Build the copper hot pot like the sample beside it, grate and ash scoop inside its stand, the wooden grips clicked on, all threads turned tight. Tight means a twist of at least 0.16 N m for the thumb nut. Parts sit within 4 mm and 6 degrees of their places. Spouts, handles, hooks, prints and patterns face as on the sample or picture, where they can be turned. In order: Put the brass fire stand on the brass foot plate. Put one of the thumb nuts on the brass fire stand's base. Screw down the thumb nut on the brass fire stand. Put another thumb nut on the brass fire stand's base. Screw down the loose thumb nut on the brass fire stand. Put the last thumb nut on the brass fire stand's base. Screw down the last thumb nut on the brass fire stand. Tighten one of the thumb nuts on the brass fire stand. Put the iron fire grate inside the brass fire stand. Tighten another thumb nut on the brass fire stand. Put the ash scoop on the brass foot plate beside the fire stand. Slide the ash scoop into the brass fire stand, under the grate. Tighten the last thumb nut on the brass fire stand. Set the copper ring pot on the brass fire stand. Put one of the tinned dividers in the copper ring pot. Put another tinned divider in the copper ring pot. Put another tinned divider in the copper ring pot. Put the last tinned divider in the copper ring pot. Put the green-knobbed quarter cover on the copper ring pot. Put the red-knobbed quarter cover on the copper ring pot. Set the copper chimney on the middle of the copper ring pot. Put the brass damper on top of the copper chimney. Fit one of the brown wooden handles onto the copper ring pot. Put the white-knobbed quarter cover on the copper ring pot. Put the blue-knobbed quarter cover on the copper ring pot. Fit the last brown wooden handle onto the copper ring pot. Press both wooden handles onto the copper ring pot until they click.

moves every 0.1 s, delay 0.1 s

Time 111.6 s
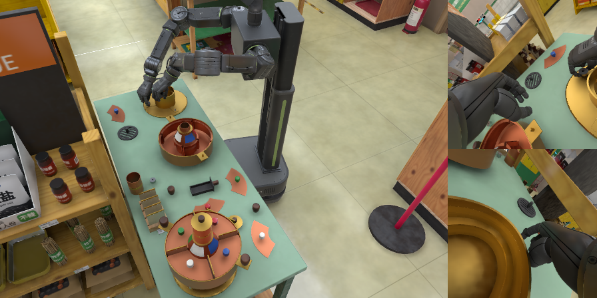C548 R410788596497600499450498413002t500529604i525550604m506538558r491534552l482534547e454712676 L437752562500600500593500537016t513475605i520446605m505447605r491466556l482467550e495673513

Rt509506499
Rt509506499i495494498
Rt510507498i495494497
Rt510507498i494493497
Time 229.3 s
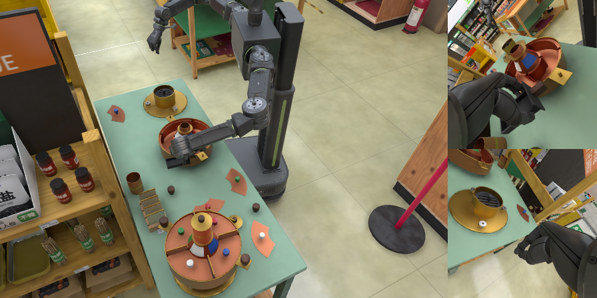C548 R419752661500600501444501417000t508540602i518539604m505537557r491535551l482533546e488700727 L465763480500600500533500405038t513485604i521435605m505435605r491465547l482465543e539705482

L446484548e456492510
L447486551
L450488554
L453490557
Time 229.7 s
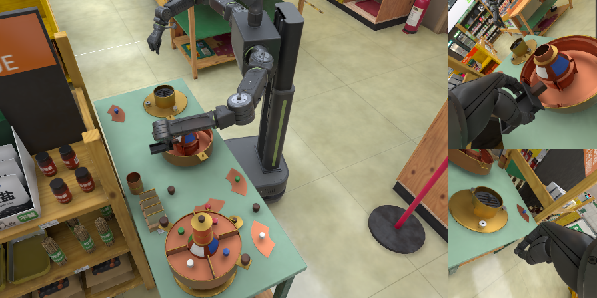C548 R419752661500600501444501417000t508540602i518539604m505537557r491535551l482533546e488700727 L447758495501600500533500405038t513485604i521435605m505435605r491465547l482465543e525702485

L458493560
L463495564e465496517
L469496567e466493518
R502499500 L474497570500499501500e469493518
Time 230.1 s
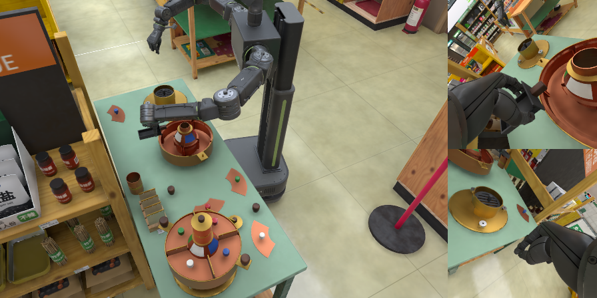C548 R419752661500600501444501417000t508540602i518539604m505537557r491535551l482533546e488700727 L433756515501600500533500405038t513485604i521435605m505435605r491465547l482465543e513701491

L482498572e473493517
L488498573e477494516
L496498574e478493516
L503497574e481492515
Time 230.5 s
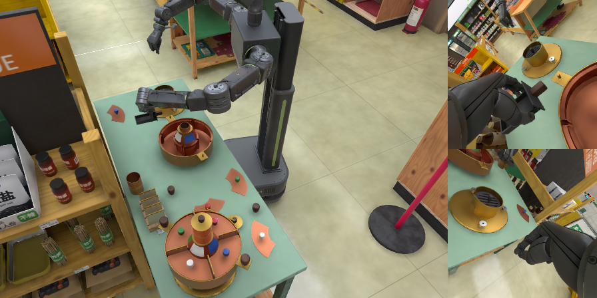C548 R419752661500600500444501417000t508540602i518539604m505537557r491535551l482533546e488700727 L427756538500600499534499406038t513485604i521435605m505435605r491465547l482465543e504699496

L510498574e483489515
L516498573e483487516
L522498572e483486517
L527498571e484483518
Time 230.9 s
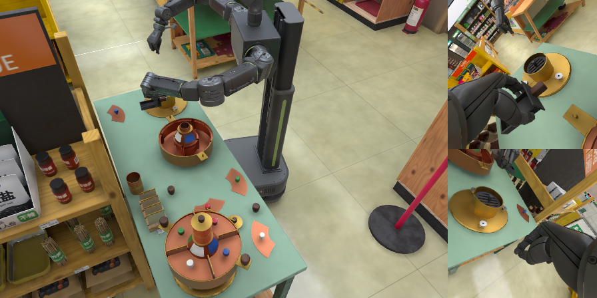C548 R419752661501600500444501417000t508540602i518539604m505537557r491535551l482533546e488700727 L430756561500600499534499406038t513485604i521435605m505435605r491465547l482465543e498695501

L531498569e484481520
L534498567501499500500t504473492i498515497r500499500e483475525
L538498565e483472529
L540499563e482467536
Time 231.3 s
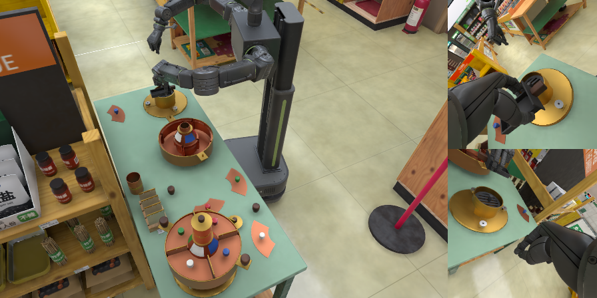C548 R419752661501600500444501417000t508540602i518539604m505537557r491535551l482533546e488700727 L441755586500600499534499406038t514485604i520435605m505435605r491464547l482465543e492686510

L543502562e482464543
L543508559e481466549
L541522551e478486546
L537537543e475516534
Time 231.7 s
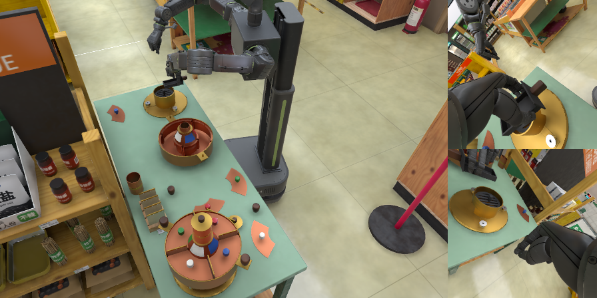C548 R419752661501600500444501417000t508540602i518539604m505537557r491535551l482533546e488700727 L452757603500600499535499406038t515485604i520435605m505436605r491464547l482465543e487677521

L530551532t501473492
L522558523
L513556513
L508550507
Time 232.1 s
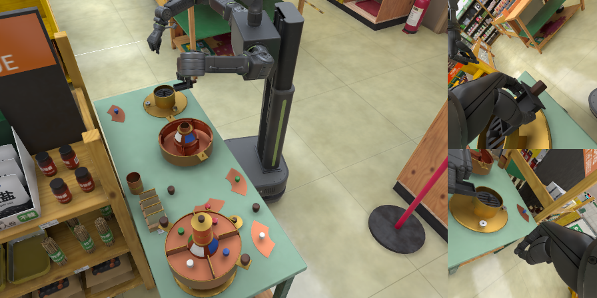C548 R419752661500600500444501417000t508540602i518539604m505537557r491535551l482533546e488700727 L462773614500600499534499406038t514485604i520435605m505436605r491464547l482465543e480685530

L505538503
Ri501500500 L503528501
L502515500t500473492
L501507499
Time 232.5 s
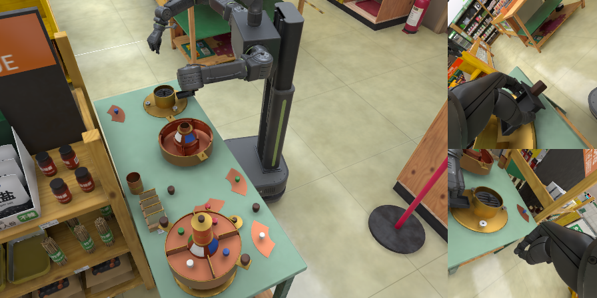C548 R419752661500600500444501417000t508540602i518538604m505537557r491535551l482533546e488700727 L463785615500600500534500406038t514485604i520435605m505436605r491464547l482465543e477701530

hold
hold
Ri499500500
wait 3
L501499498
hold
hold
